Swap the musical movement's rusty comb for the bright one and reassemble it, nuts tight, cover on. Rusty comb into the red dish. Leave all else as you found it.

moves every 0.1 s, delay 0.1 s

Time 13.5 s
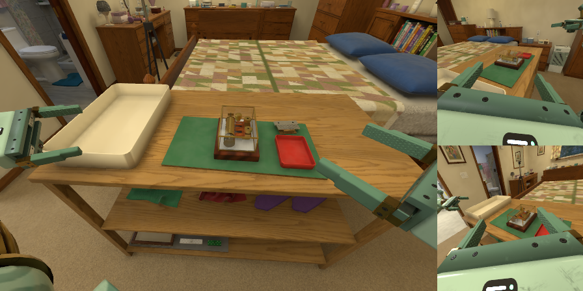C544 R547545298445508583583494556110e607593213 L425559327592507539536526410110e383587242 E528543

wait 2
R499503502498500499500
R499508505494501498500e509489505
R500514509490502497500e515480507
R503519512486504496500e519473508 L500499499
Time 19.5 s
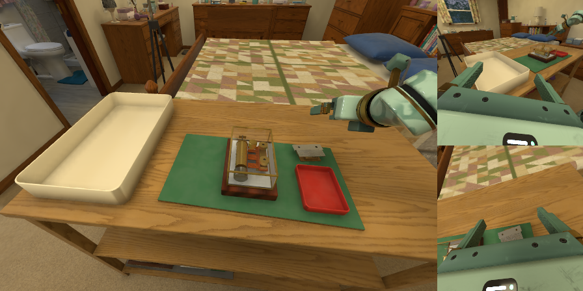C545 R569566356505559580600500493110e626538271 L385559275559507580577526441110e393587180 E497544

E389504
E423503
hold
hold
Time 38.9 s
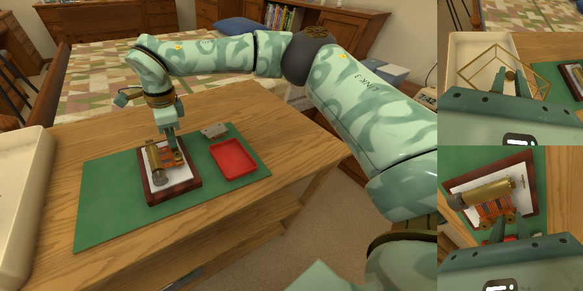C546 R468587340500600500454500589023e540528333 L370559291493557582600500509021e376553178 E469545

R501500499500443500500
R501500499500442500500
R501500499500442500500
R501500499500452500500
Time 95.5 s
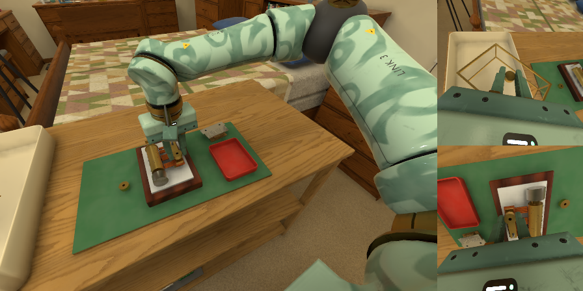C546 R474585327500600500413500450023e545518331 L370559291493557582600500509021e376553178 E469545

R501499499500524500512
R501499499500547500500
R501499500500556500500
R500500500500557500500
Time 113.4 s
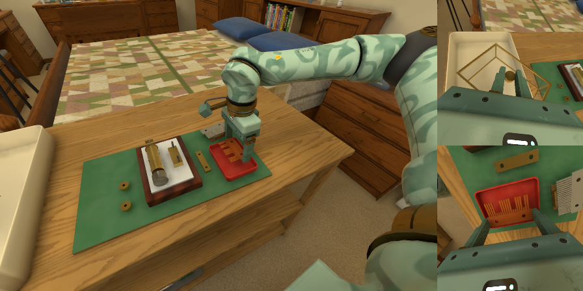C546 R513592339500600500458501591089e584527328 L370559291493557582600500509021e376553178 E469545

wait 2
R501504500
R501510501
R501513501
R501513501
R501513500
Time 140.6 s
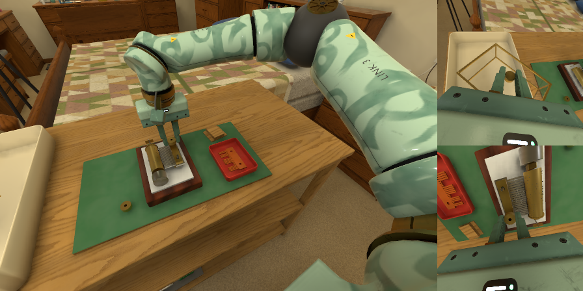C546 R468586340500600500409500459022e538519331 L370559291493557582600500509021e376553178 E469545

R500501499501545500500
R500501499501556500500e502510503
R500501499500556500500
R500501499500556500500
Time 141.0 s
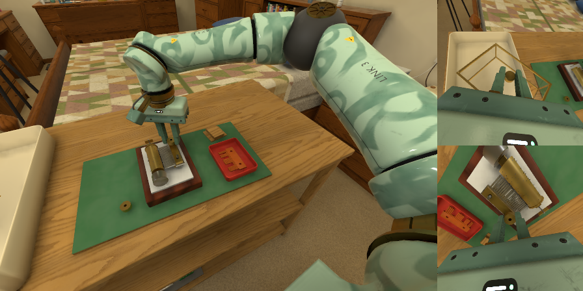C546 R468585339500600500402500519022e539520331 L370559291493557582600500509021e376553178 E469545

R500501499500557500500
R500501499500557500500
R500501499500556500500
R500501499500557500500
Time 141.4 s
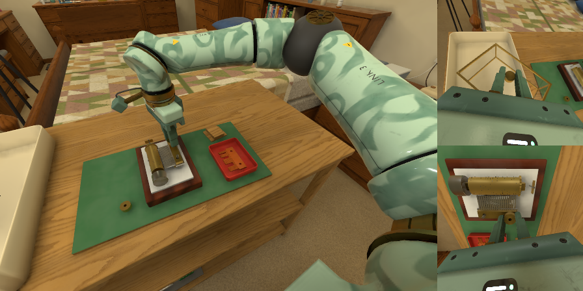C546 R468585339500600500446500584022e539523332 L370559291493557582600500509021e376553178 E469545

R500501499500557500500
R499501500500557500500
R499501500500557500500
R499501500500557500500
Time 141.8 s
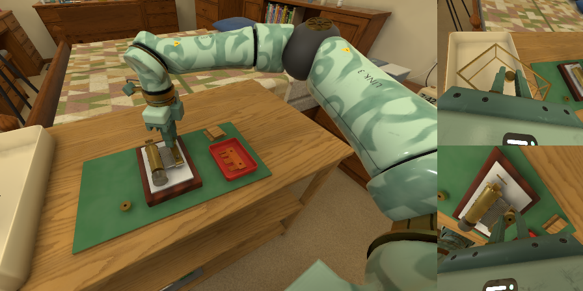C546 R468586339500600500524500597022e539525332 L370559291493557582600500509021e376553178 E469545

R499501500500556500500
R499501500501556500500
R499501500500557500500
R499501500500556500500
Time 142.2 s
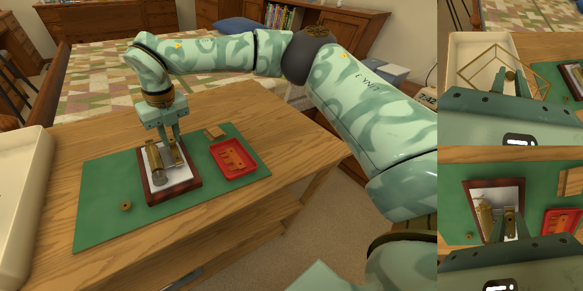C546 R468586339500600500587500549022e540528333 L370559291493557582600500509021e376553178 E469545

R500501500500556500500
R500501500500556500500
R500501500500557500500
R500501500500557500500
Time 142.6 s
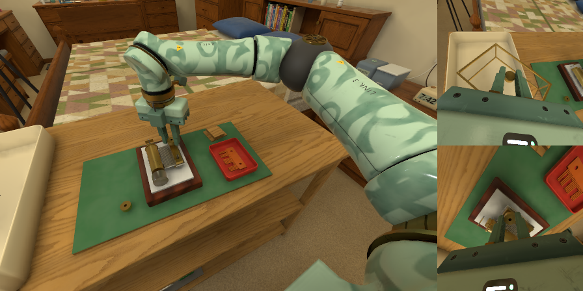C546 R468586339500600500596500471022e540531333 L370559291493557582600500509021e376553178 E469545

R500501500500555500500
R500501500500541500500
R500501500500525500500
R500501500500512500500
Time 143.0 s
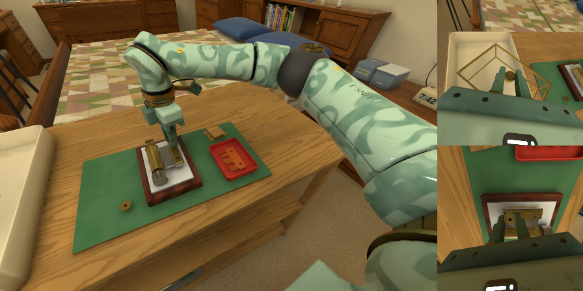C546 R468586339500600500557500418022e540535334 L370559291493557582600500509021e376553178 E469545

hold
hold
R500499500
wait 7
R500499500500496500513
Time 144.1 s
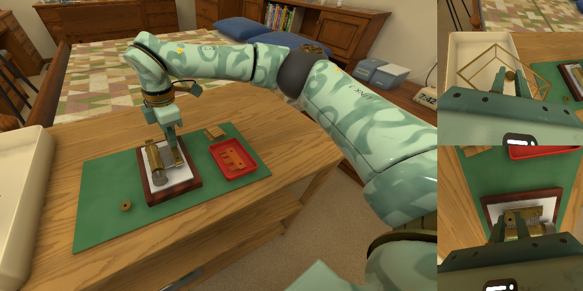C546 R468586339500600500552500414022e540535333 L370559291493557582600500509021e376553178 E469545

R500500500500477500500
R501501499500456500500
R501501499500446500500
R501500500500444500500
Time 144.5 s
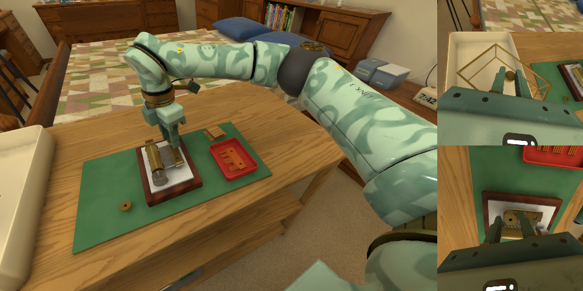C546 R468586339500600500576500435035e540534333 L370559291493557582600500509021e376553178 E469545

R500499500500443500500
R500499499500442500500
R501499499500442500500
R501499499500442500500
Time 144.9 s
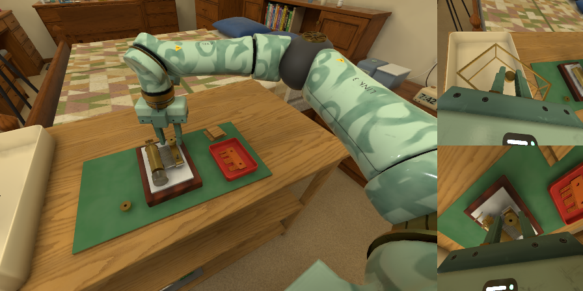C546 R468586339500600500599500512035e540530333 L370559291493557582600500509021e376553178 E469545

R501499500500442500500
R500499500500443501500
R501499500500443500500
R501498499500443500500
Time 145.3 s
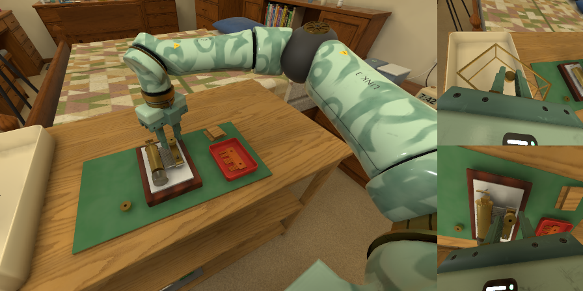C546 R468586339500600500557500582035e539526332 L370559291493557582600500509021e376553178 E469545

R501499499500442500500
R500499500500443500500
R500499500500443500500
R501499499499443500500
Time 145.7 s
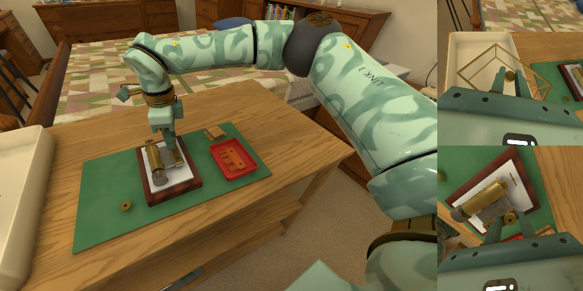C546 R468586339500600500478500597035e539523332 L370559291493557582600500509021e376553178 E469545

R501499499499443500500
R501499500500443500500
R500499500500443500500
R500499499500442500500
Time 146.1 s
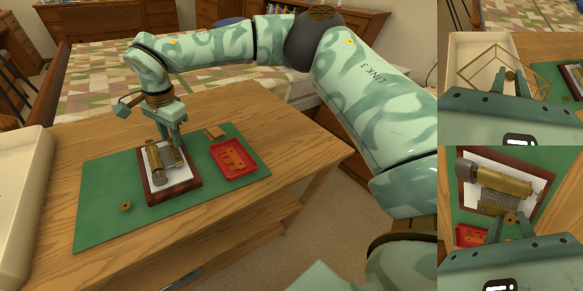C546 R468586339500600500413500549035e539521331 L370559291493557582600500509021e376553178 E469545

R501499500500442500500
R501499499500445500500
R500499499500459500500
R500499499500479500478
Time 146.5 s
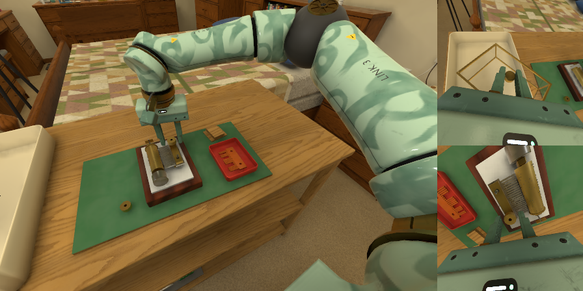C546 R468586339500600500405500469035e539519331 L370559291493557582600500509021e376553178 E469545

R501499500500512500500
R500499500500540500500
R500499500500555500500
R500499500500557500500
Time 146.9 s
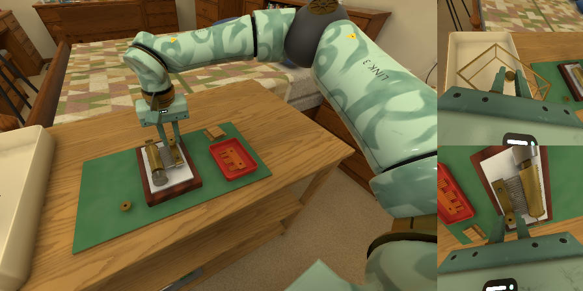C546 R468586339500600500403500478022e539519331 L370559291493557582600500509021e376553178 E469545

R500499500500558500500
R500499500500558500500
R500499500500557500500
R500499500501558500500
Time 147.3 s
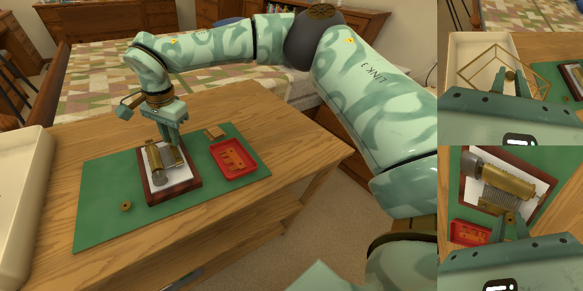C546 R468586339500600500418500557022e539521331 L370559291493557582600500509021e376553178 E469545

R500499500501558500500
R500499500500558500500
R500499500501557500500
R500499500501558500500
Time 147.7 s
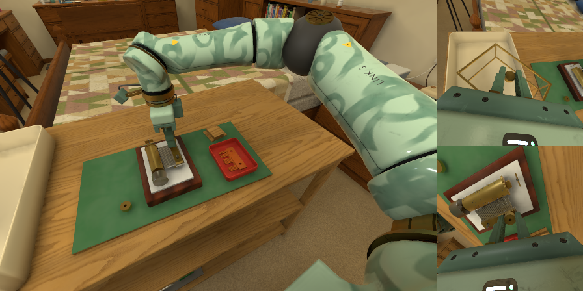C546 R468586339500600499487501599022e539523332 L370559291493557582600500509021e376553178 E469545

R500499500501557500500
R500500500501558500500e502511502
R500500500501558500500
R500500500501557500500
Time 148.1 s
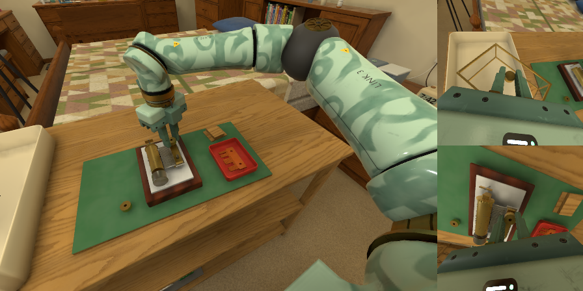C546 R468586339500600500565500576022e539526332 L370559291493557582600500509021e376553178 E469545

R500500500501557500500
R500500500501558500500
R500500500500558500500
R500500500500558500500
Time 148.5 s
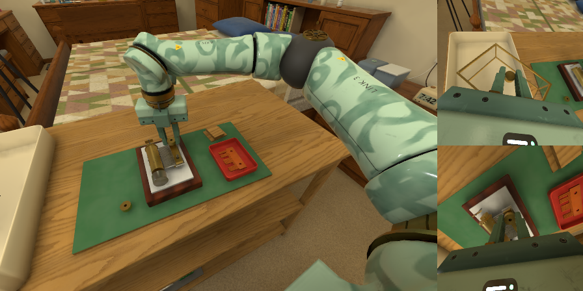C546 R468586339500600500600500503022e540530333 L370559291493557582600500509021e376553178 E469545

R500500500500558500500
R500499500500555500500
R500499500500541500500
R500499500500526500500
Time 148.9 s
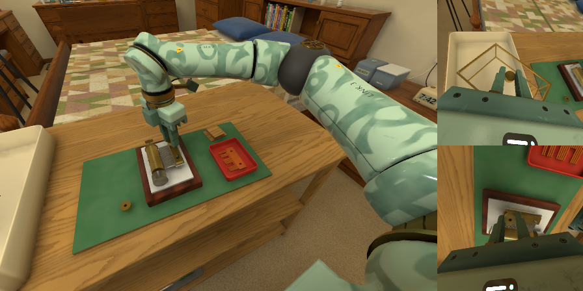C546 R468586339500600500570500429022e540534333 L370559291493557582600500509021e376553178 E469545

R500499500501512500500
hold
R500499500500500500500
hold
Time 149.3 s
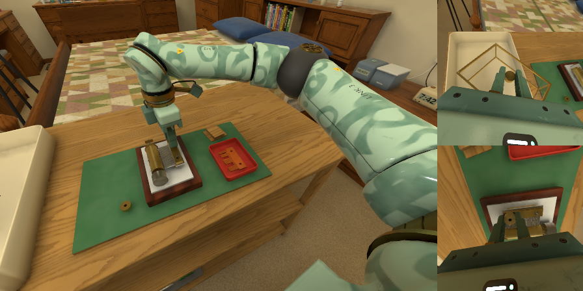C546 R468586339500600500551500414022e540535333 L370559291493557582600500509021e376553178 E469545

hold
R500499500500476500513
R500499500500453500500
R500500499500443500500
R501500499500443500500
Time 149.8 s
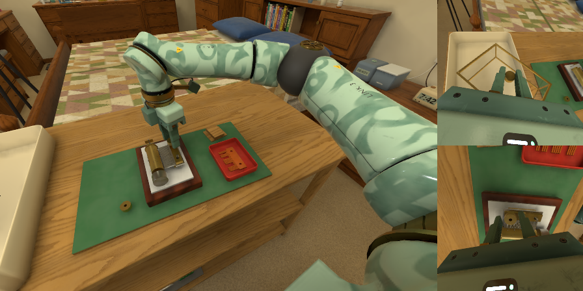C546 R468586340500600500576499435035e539533333 L370559291493557582600500509021e376553178 E469545

R501499499500442501500
R501499499500442501500
R500499499500442500500
R500499500500443500500
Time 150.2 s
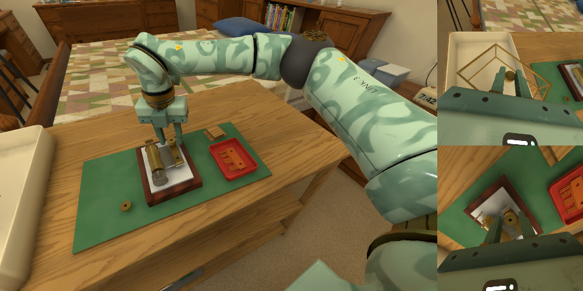C546 R468586339500600500599500512035e540529333 L370559291493557582600500509021e376553178 E469545

R500499500500442500500
R501499500500443500500
R501499499500443500500
R501499499500443500500
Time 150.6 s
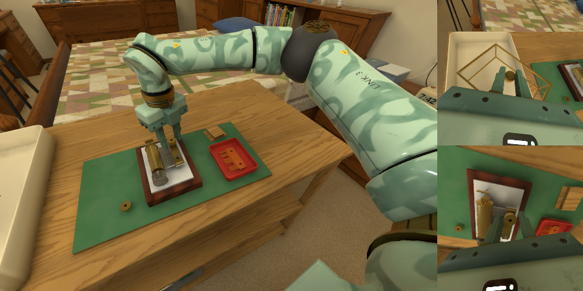C546 R468586339500600500557500582035e539526332 L370559291493557582600500509021e376553178 E469545

R501500500500443500500
R501499500500443500500
R500499499499442500500
R500499499500442500500
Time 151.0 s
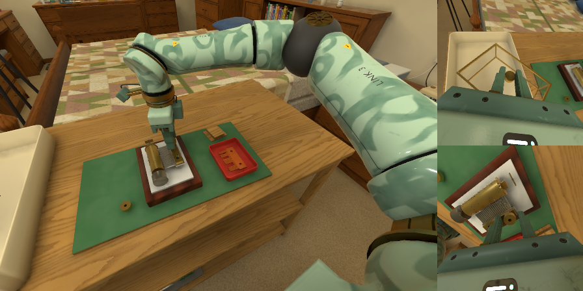C546 R468586339500600500478500598035e539523332 L370559291493557582600500509021e376553178 E469545

R501499500500443500500
R501499500500443500500
R501500500499443500500
R500499499499443500500
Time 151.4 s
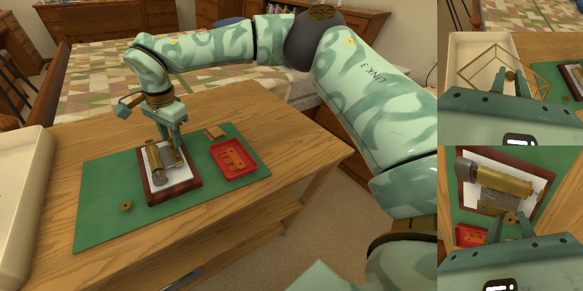C546 R468586339500600500413500549035e539521331 L370559291493557582600500509021e376553178 E469545

R500499499500442500500
R501499499500445500500
R501500500500459500500
R500500500500479500478
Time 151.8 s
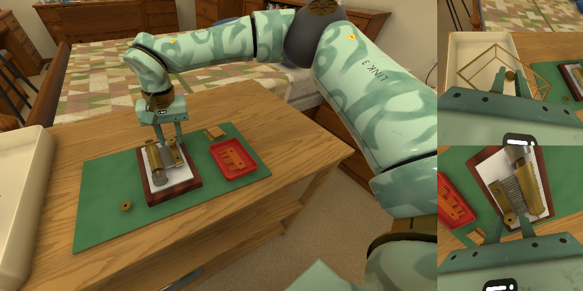C546 R468586339500600500405500469035e539519331 L370559291493557582600500509021e376553178 E469545

R500499499500512500500
R501499499500541500500
R501499499500555500500
R501499499500557500500
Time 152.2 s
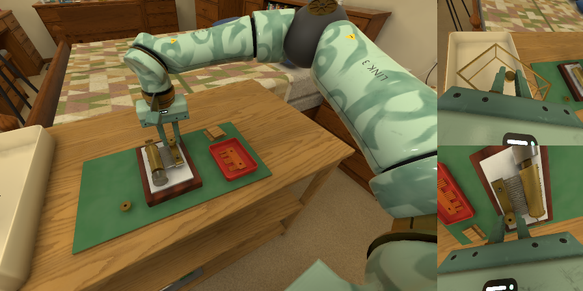C546 R468586339500600500402500478023e539519331 L370559291493557582600500509021e376553178 E469545

R500499499500557500500
R500499499500558500500
R500499499500557500500
R500499499500558500500
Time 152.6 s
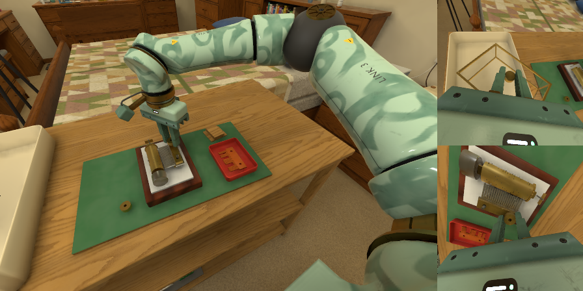C546 R468586339500600500418500557023e539521331 L370559291493557582600500509021e376553178 E469545

R500499499501558500500
R500499499501558500500
R500499499500558500500
R500499500500558501500
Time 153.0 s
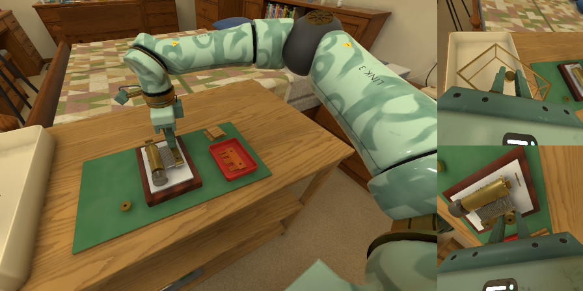C546 R468586339501600500487500599023e539523332 L370559291493557582600500509021e376553178 E469545

R500499500500557501500
R500499500500557500500
R500499500500558500500e500510502
R500499500501558500500
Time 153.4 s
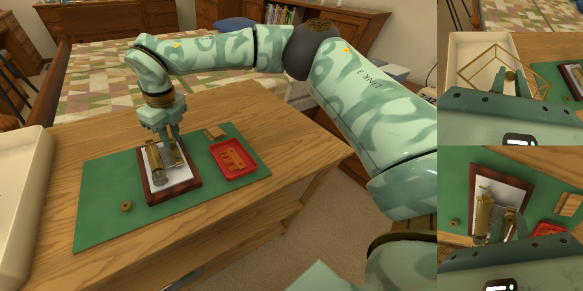C546 R468586339500600499565500576023e539526332 L370559291493557582600500509021e376553178 E469545

R500499500501558500500
R500499500500558500500
R500499500500557500500
R500499500500558500500
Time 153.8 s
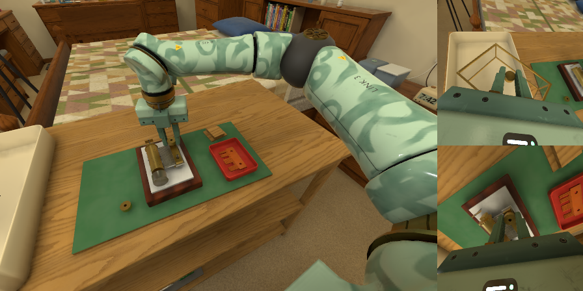C546 R468586339500600500600500503023e540529333 L370558291493557582600500509021e376553178 E469545

R500499500501558500500
R500499500501555500500
R500499500500541500500
R500499500500524500500
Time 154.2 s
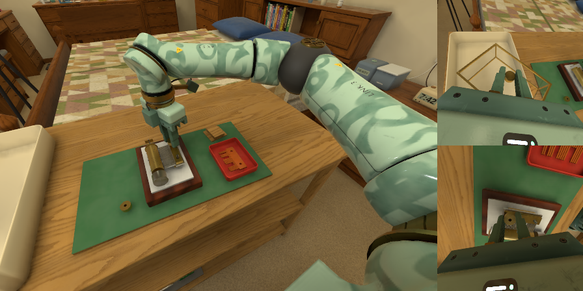C546 R468586339500600500569500428023e540533333 L370559291493557582600500509021e376553178 E469545

R500499500500512500500
hold
hold
R500499500500476500512
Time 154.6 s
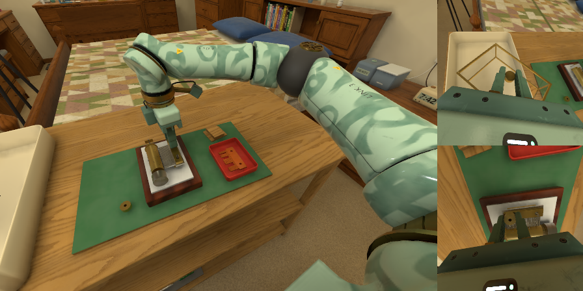C546 R468586339500600500551500414023e540534333 L370559291493557582600500509021e376553178 E469545

R500499500500453500500
R501499499500443500500
R501499499500442500500
R501499499500442500500
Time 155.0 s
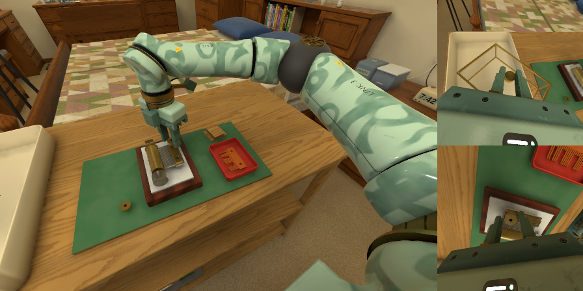C546 R468586339500600500587500451035e540531333 L370559291493557582600500509021e376553178 E469545

R501499499500442500500
R501500499499442500500
R501499500499443500500
R500499500500442501500
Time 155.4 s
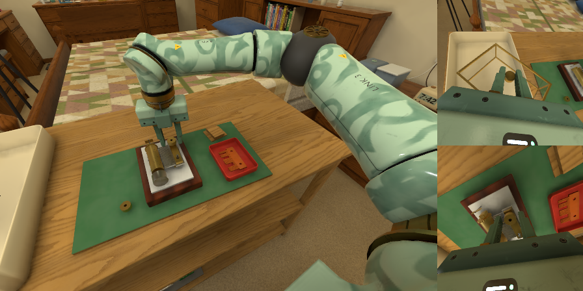C546 R468586339500600500595500532035e540528333 L370559291493557582600500509021e376553178 E469545

R500499499500443501500
R501499499500442500500
R501500500500442500500
R500499500500442500500
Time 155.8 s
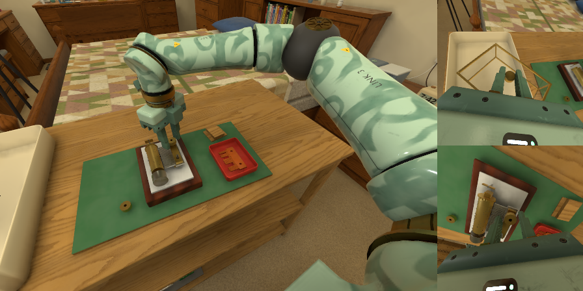C546 R468586339500600500539500592035e539525332 L370559291493557582600500509021e376553178 E469545

R500499500500442500500
R501499499500443500500
R501499499500442500500
R501499500500443500500
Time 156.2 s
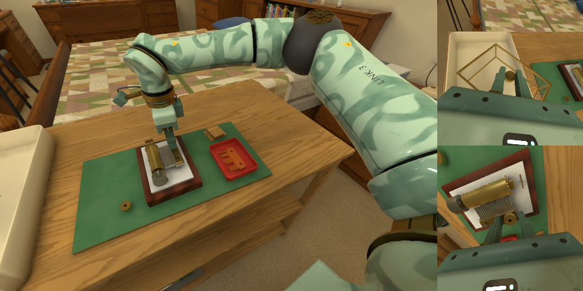C546 R468586339500600500458500591035e539522332 L370559291493557582600500509021e376553178 E469545

R501500500500443500500
R500499499500442500500
R500499499500442500500
R501499499499443500500
